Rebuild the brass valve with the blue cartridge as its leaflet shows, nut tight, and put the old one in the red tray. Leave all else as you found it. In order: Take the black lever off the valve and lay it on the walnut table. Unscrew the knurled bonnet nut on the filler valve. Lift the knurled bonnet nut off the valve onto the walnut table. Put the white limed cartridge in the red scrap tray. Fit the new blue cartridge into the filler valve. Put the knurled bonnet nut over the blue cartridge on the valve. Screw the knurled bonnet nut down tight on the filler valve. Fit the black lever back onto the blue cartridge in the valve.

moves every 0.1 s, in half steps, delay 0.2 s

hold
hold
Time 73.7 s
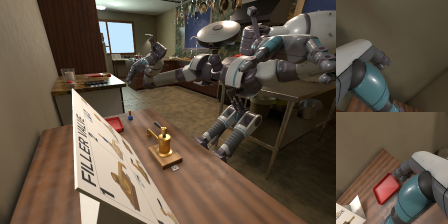C523 R458536467503545411409538517119t521486652i530630654m506630655e457570597 L559510334440538430425504567119t521513652i530370654m506370654e682497372

Li501500500m501500500
Li503500500m502500500
Lm503500500
Li503499500
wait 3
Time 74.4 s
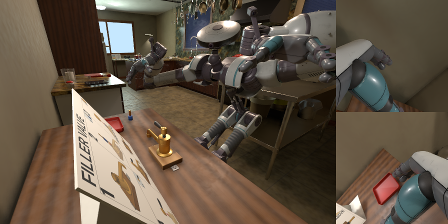C523 R458536467503545411409538517119t521486652i530630654m506630655e457571597 L559510334439538430425504567119t521514652i533370654m509370654e682497372

R498498501 Li500501500
R486492504500504500500 Lt500497501i500504501m500504500e502488506
R472484509499506498500 Lt500493501i500507501m500507500e502476513
R460480512497508499500 L498500501t500490501i500509501m500510500e502470518
R455476515497510499500 Lt500489500i500510500m500511500e501472516
R450472519497512499500 L498502501t500490500i500510500m500511500
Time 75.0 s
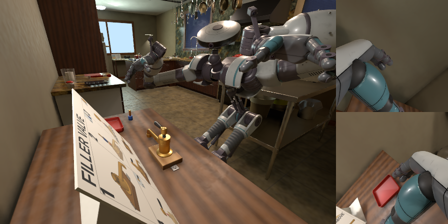C523 R455534467501545411410539518119t521486652i530630654m506630655e457570597 L559510334440538430425504566117t521511653i534374654m509374654e682495373

R447468521497512499500 Lt500490500i500510500m500511500
R442468524497514499500 L500504500t500489500i500511500m500511500
R439464528494514499500 Lt500488500i500511500m500511500
R439462531494516499500 L498502501t500488500i500511500m500511500
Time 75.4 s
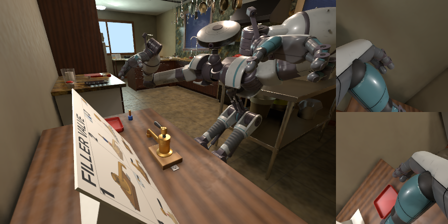C523 R445529471495543410411540524119t521486652i530630654m506630655e457567599 L559510334439538430425504567090t522498653i534387655m509387654e682491375

R438462534494516499500 Lt500489500i500511500m500511500
R443464533497514499500e501480512 L498502501t500490500i500511500m500511500
R447466533497512499500e502480513 L498502501t500491500i500511500m500511500
R453470531496512501500e502484511 Lt500491500i500507500m500510500
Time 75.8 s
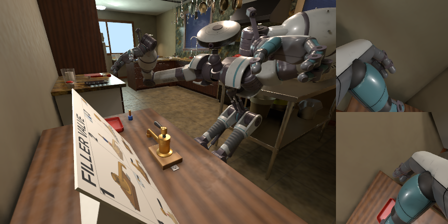C523 R432521477486540410415541532119t521486652i530630654m506630655e457565601 L559511335439538430425504567062t522483653i534401655m509401655e682491375

R459472529494512499500e502488511 Lt500491500i500506500m500505500
R464476526497510499500 L498502501t500499500
R469478523497508499500 Lt501486497i499511498m500508498
R483488514 Lt499500500i500502500m500502500
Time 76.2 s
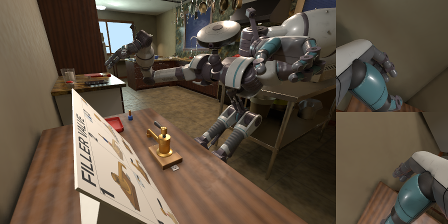C523 R422515483479538410418543537119t521486652i530630654m506630655e458561604 L559511335439538430425504567040t521473653i534412655m509413655e681491375

Lt500497500i500502500m500502500
R498500501500502500500 Lt499504501i501496501m500497501
R500500500 Li500498500
hold
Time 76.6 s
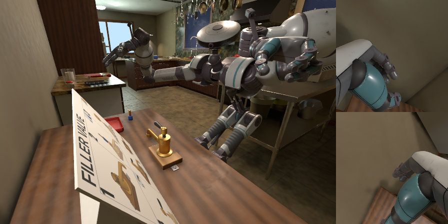C523 R418512486476537410419544539119t521486652i530630654m506630655e458560605 L558511335439538430425504567031t521468653i533417654m509417654e681491374

hold
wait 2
L498504501503500501500
L496510501506502501500e501500502
L491516501508504504500e503504501
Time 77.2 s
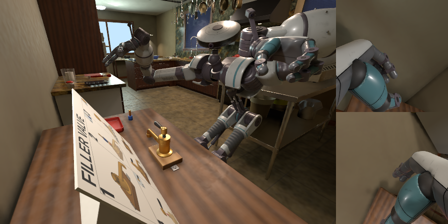C523 R417512486476537410420544540119t521486652i530630654m506630655e458560604 L559511335439538430425504567034t521469653i533415654m509415654e681491374

L489522502512506507500e504508499
L486530504516506506500e504512495
L483536507522508507500e504514495
L476542511525510510500e503518493
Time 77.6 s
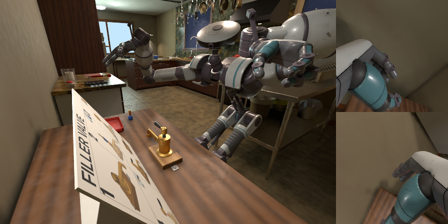C523 R417512486476537410420544540119t521486652i530630654m506630655e458560604 L557514335437540434427498568034t521469653i533415654m509415654e681492374

L474546515528510513500e504520492
L470552520532512515500e504522492
L467554527538512518500e504524492
L462554533542512520500e506526491
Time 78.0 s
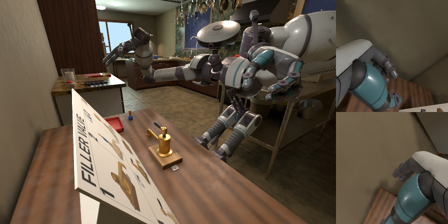C523 R417512486476537410420544540119t521486652i530630654m506630655e458560604 L552523338430546445432482571034t521469653i533415654m509415654e682496373

L457554540545512521500e505526489
L453550548547514524500e502530489
L451544556552512528500e502534489
L448538563556512530500e501536487
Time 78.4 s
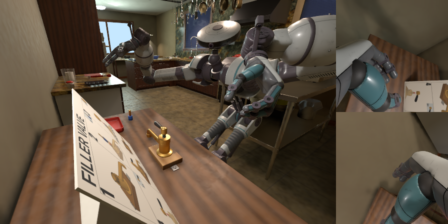C523 R418512486476537410420544540119t521486652i530630654m506630655e458560604 L544534345420548464442453567034t521469653i533415654m509415654e682501370

L445530570560510532500e501536487
L443516574564510535500e497536488
L442504579568508534500e497538485
L442488579572506536500
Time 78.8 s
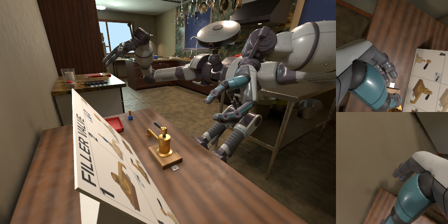C523 R418512486476537410420544540119t521486652i530630654m506630655e458560604 L533542358409538487460421546034t521469653i533415654m509415654e682508367

L443476576575504537500
L443460569578500537500
L444446561580498538500
L448436551584496536500
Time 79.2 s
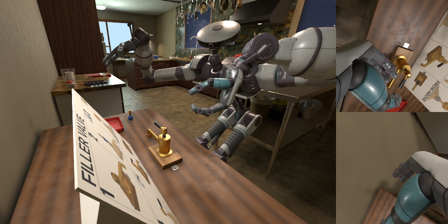C523 R417512486476537410420544540119t521486652i530630654m506630655e458560604 L520540375401516504484401502034t521469653i533415654m509415654e680516364

L451426538585494535500
L453420524587492534500e477540479
L455418508589488532500e474542479
L457418493591488529500
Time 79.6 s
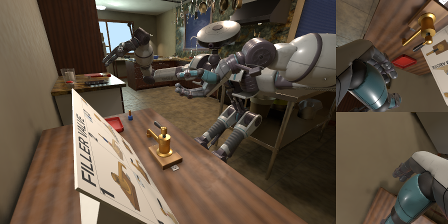C523 R417512486476537410420544540119t521486652i530630654m506630655e458560604 L510526386401489501509415447034t521469653i533415654m509415654e676523360

L458424477590486524500
L460432464591484521500
L460444457590484517500
L461454452590484512500
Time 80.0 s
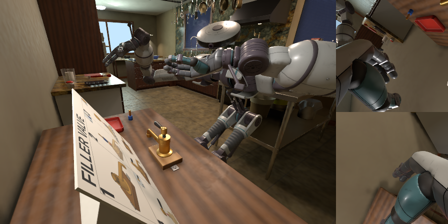C523 R417512486476537411420544540119t521486652i530630654m506630655e458560604 L501509384405477480528466410034t521469653i533415654m509415654e670530356

L459468448589484508500
L457482449587484505500
Re500500500 L456496452584482500500e444520477
L459512455582482496500e445514479
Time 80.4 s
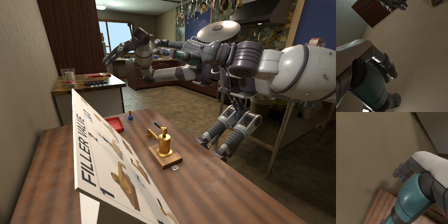C523 R418512486476537411420544540119t521486652i530630654m506630655e458560604 L494501373410490457539528412034t521469653i533415654m509415654e662535352

L458526458585482491500e443508480
L456544467582482486500e445504479
L464552478572482481500e448496484
L469560489568482479500
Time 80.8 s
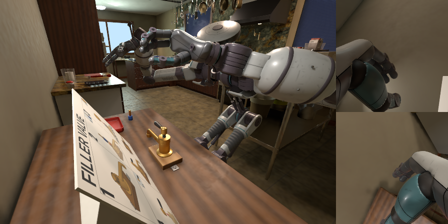C523 R418512486475537411420544540119t521486652i530630654m506630655e458560604 L486504364416520450548569446034t521469653i533415654m509415654e652539347

L474564498566484476500
L478568507561484472500e449492488
L486570514555484471500e451484492
L493568519549482470500e458484492
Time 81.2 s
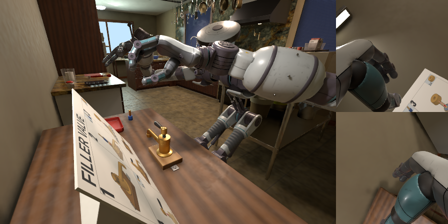C523 R417512486476537411420544540119t521486652i530630654m506630655e458560604 L479517361426554460563577490034t521469653i533415654m509415654e642539344

L502568521546482467500e461490492
L509562521541482464500e461486492
L517558518536482464500e463482495
L525548512529482464500e469484497
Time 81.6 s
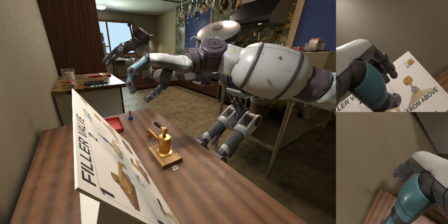C523 R417512486476537411420544540119t521486652i530630654m506630655e458560604 L478532365444580477576560524034t521469653i533415654m509415654e633536343

L532542505523484466500e479486497
L535534498518484469500e484488498
L534526494513486472500e487488499
L533520492508486473500
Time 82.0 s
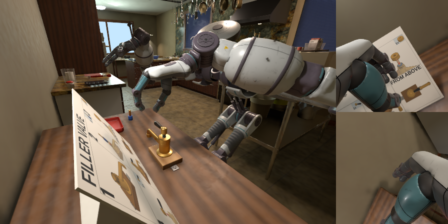C523 R417512486476537410420544540119t521486652i530630654m506630655e458560604 L484544368467594491584533544034t521469653i533415654m509415654e627533342

L534516490508488476500
L532512491506490479500
L529508490505492482500
L526506492503492483500
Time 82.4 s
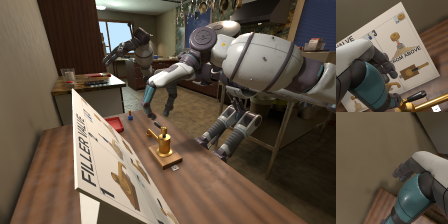C523 R417512486476537410420544540119t521486652i530630654m506630655e458560604 L492549367486599497583514554034t521469653i533415654m509415654e626531342

L522504493503494486500
L516502495501496490500
L509502496500498493500
L506502498
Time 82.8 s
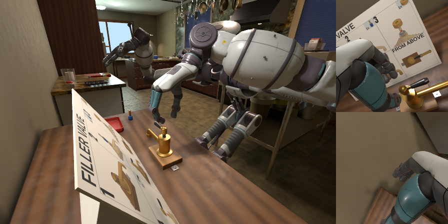C523 R418512486476537410420544540119t521486652i530630654m506630655e458560604 L498550365497600500581503559034t521469653i533415654m509415654e625531342

L503502501501498497500
hold
hold
hold
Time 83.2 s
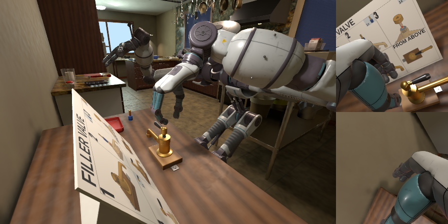C523 R417512486476537410420544540119t521486652i530630654m506630655e458560604 L500551365500600500580500560034t521469653i533415654m509415654e625531342

L485516503
L471532507t500499500i500501500m500502500
L471544507m500501500
L482544505t501496500m500502500e494504499
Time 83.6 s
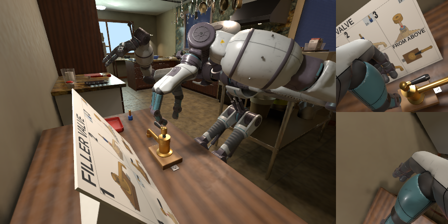C523 R418512486476537410420544540119t521486652i530630654m506630655e458560604 L498553365500600500580500560034t521469653i533415654m509415654e624531342

L494546502t500499500
L500542500t500497500i500503500m500503500
L503530501i500502500m500501500
Lt500500501i500501500m500501500
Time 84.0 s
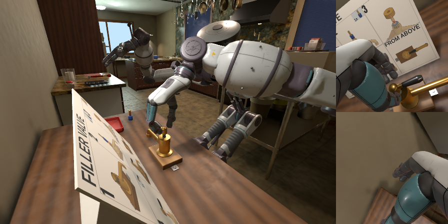C523 R417512486476537410420544540119t521486652i530630654m506630655e458560604 L494562366500600500580500560030t521467653i533416654m509417654e621532341

Lt500501500
Lt500497499i500502499m500503499
Lt500498500i500501500m500501500
Lt500496500i500504500m500504500
Lm500504501
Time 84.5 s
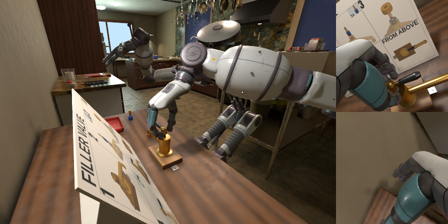C523 R417512486476537410420544540119t521486652i530630654m506630655e458560604 L494564366500600500580500560027t521466653i533418654m509419654e622533341

Lt500496500i500504500m500505500
Lt500496500i500504500m500505500
Lt500499500i500504500m500505500
Lt500501500i500504500m501500500
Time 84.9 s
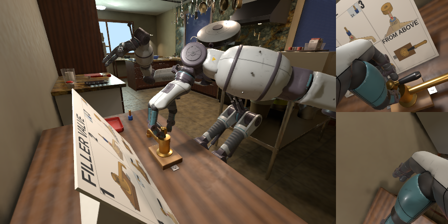C523 R417512486476537410420544540119t521486652i530630654m506630655e458560604 L494564366500600500580500560019t522462653i533422654m509423655e622533341

Li500504500
Lt500499500i500499500m500502499
Lt500495499i500500499m500504499
Lt500492498i500502499m499506498
Lt500494499i500502500m500504499
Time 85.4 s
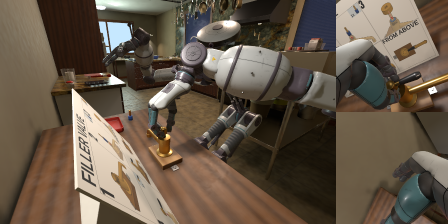C523 R417512486476537410420544540119t521486652i530630654m506630655e458560604 L494564366500600500580500560017t522462653i534426655m509424655e622533341

Lt500496499
Lt500495499
Lt500494498i499502499m500505498
hold
Lt501491497i499503498m499507497
Lt502481494i499508497m499511495
Lt503470489i498513496m498516493
Li498512496
Lm499515493
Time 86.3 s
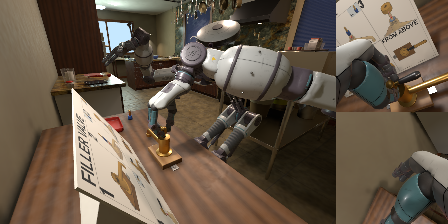C523 R417512486476537410420544540119t521486652i530630654m506630655e458560604 L494564366500600500580500560012t522460653i533428653m509426655e622533341

L499498498t503469488i498513495m500516492
Lt504466485i497515494m500518491
L499496498i497514494
L498494501t503465485m498518491
L498492501t503462483i497516493m497520490
L498488501t504460481i497517493m498521489
L499486498
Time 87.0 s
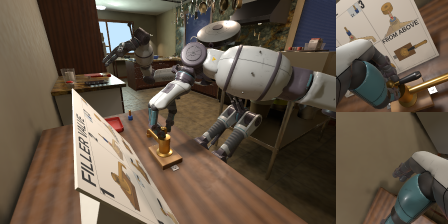C523 R417512486476537410420544540119t521486652i530630654m506630655e458560604 L494564366500600500580500560011t522459653i533429654m510427654e622533341

L499488498t504463483i497515494m499519490
L500492500t503462483
L498494501t503467486i496512495m495519491
L500494500t502469487
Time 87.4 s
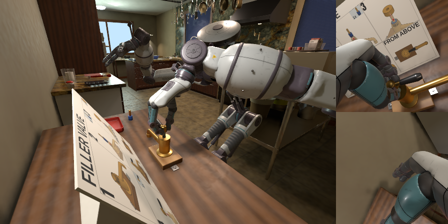C523 R418512486476537410420544540119t521486652i530630654m506630655e458560604 L494562366500600500580500560011t522459653i535429653m513426655e622533341

L500496500t503465485i497515494m499520490
Lt504461482i497518493m499521489
Lt502467486i497515494m499519490
Lt501474490i497512495m500516492
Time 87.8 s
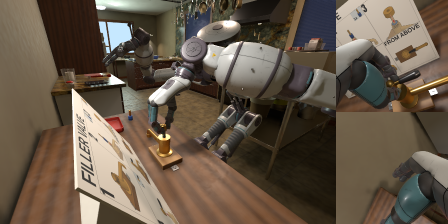C523 R417512486476537410420544540119t521486652i530630654m506630655e458560604 L494561366500600500580500560010t522458652i533428654m508427655e621533341

hold
L500498500t501476491i498511496m500514493
L500488500t500480493i499508497m499512495
L500478500t499483495i499507498m499510496
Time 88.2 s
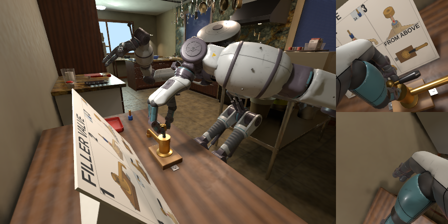C523 R417512486476537410420544540119t521486652i530630654m506630655e458560604 L494561366500600500580500560010t522458653i533428654m509427654e621533341

L501468502t499485496i499506498
L505464504t499487496i499505498m500509496
L529474519t499486495
L556492535t499484495m500510495
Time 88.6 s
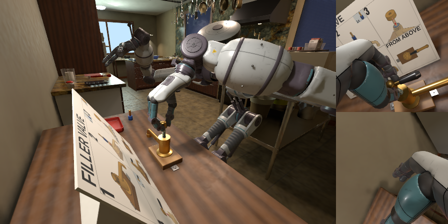C523 R417512486476537410420544540119t521486652i530630654m506630655e458560604 L494557366500600500580500560011t522459653i534428654m508426655e621532341

L578510545i498506498m500511495e563502504
L582522549m500510495e569506507
L575546544i498505498e569512510
L560568537t500485495m499510496
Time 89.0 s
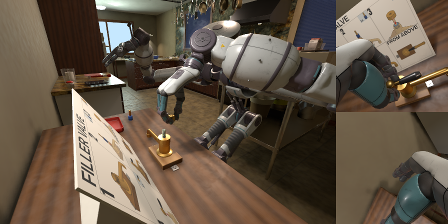C523 R417512486476537410420544540119t521486652i530630654m506630655e458560604 L504555372500600500580500560011t521459653i534428654m509426655e628531342

L536588522
L517598511i499505499
L505602504
L503596501
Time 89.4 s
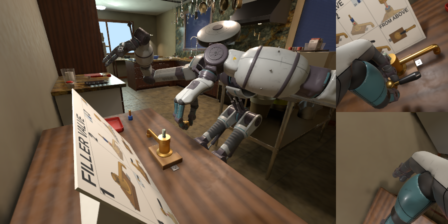C523 R418512486476537410420544540119t521486652i530630654m506630655e458560604 L516567380500600499580501560012t521459653i533428654m508426655e640535344

L502570499t499486496
L501542502t499490497i499504498m500508497
L501518502t500496499i500501499m500503499
Lt501500500i500499500m500499500
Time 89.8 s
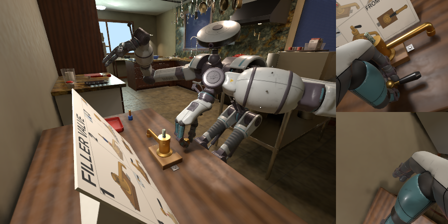C523 R417512486476537410420544540119t521486652i530630654m506630655e458560604 L517586380501600500580499560012t521459653i533428654m508426655e642539345

Lt500501500
Li500499501m500499500
Lt499500500i500499500m500499500
Lt500502500i500497500m500497500
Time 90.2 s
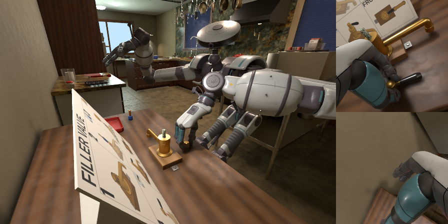C523 R417512486476537410420544540119t521486652i530630654m506630655e458560604 L517588380500600500580500560015t522461653i534426654m508425655e643540345

Lt500507500i500491500m500491500
Lt500508500i500491500m500490500
Lt500505500i500494500m501494500
Lt500501500i500497500m501499500
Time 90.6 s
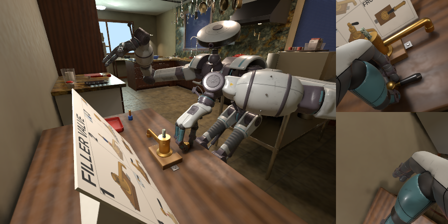C523 R417512486476537410420544540119t521486652i530630654m506630655e458560604 L517588380500600500580500560021t522463653i534423654m508422655e643540345

hold
Li500500501
Li500501500m500501500
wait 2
L500478500t500503500i500496500m500497500
L500454500500506500500t500507500i500491500m500493500
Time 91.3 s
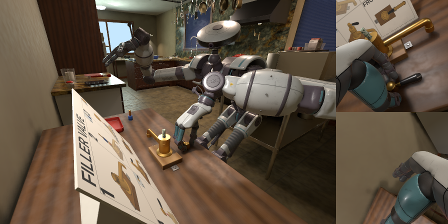C523 R418512486476537410420544540119t521486652i530630654m506630655e458560604 L517588380500600500580500560030t522468653i534417655m509417655e643540345

L498436501500530500500t500509500i500490500m500490500
L498432501500556500500
L499428498503572501500
L499428498503578501500
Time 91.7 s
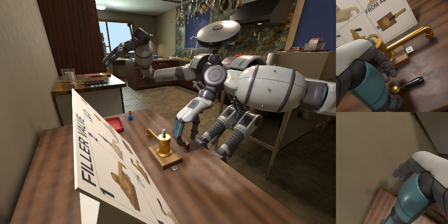C523 R417512486476537410420544540119t521486652i530630654m506630655e458560604 L517581380500600500584500554043t521473653i534410654m509411655e644538345

L497432495503580501500
Re499500498 L491438494503580501500e493488497
L484446491503580501500
L478454488503580501500
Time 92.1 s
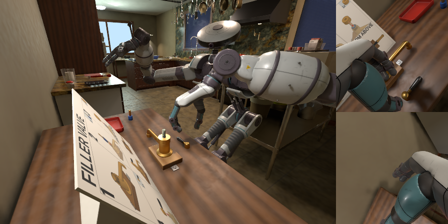C523 R418512486476537410420544540119t521486652i530630654m506630655e458560604 L517567380501600499600499504050t521477653i534407654m509407655e650537347

L476468485504580499500
L472478483504580499500
L468484480502580499500e407492483
L465488480502580499500e399494485
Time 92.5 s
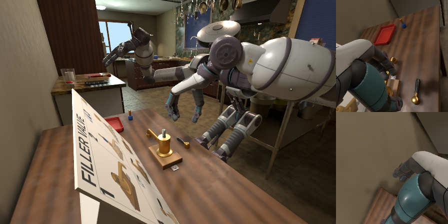C523 R418512486476537411420544540119t521486652i530630654m506630655e458560604 L514557378500600499587500451050t521477653i534407654m509406655e641535344

L462492479502578499500e390494489
L460498476501578497500e383498494
L457500475499580498500e377494500
L457502475499580498500e372496506
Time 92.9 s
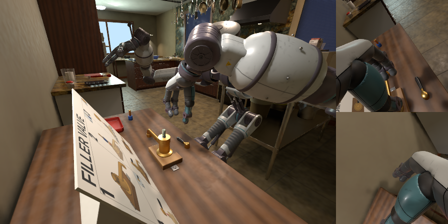C523 R417512486475537411420544540119t521486652i530630654m506630655e458560604 L507555374499600501548501412050t521477653i534407654m509406655e622534341

L458504477499580498500e373496512
L462510479498578497500e384498517
L470516484498570497500e408492517
L481524489496562498500e433474515
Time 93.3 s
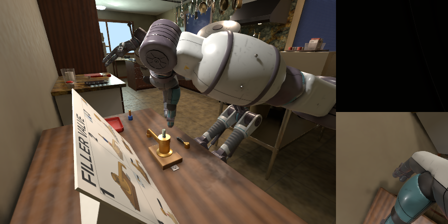C523 R417512486475537411420544540119t521486652i530630654m506630655e458560604 L499555369499600501494501400050t521477653i534407654m509406655e599533342

L486532493497558499500e455438515
Re501496502 L492542496497562499500e467414519
L497552499497562499500e473416520
L502558499499542498500e481446515
